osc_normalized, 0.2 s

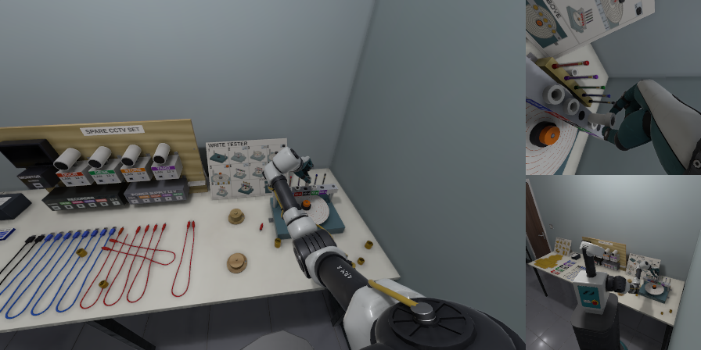R 556 -510 210, -31 -53 -79, 87 -50 0, 11, tips 15 30 124, 15 65 125, 6 45 63, -10 42 56, -22 42 51. Base. Camera 72 -44 738, 70 -35 -62, -45 -89 0

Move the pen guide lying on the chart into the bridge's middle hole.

[0.005, 0.013, -0.054, 0.007, -0.017, 0.000, 1.00, 0.000, 0.000, 0.000, 0.000, 0.000, 0.000, 0.000, 0.000, 0.000, 0.000, 0.000, 0.000, 0.000, 0.000, 0.000, 0.000, 0.000, 0.000]
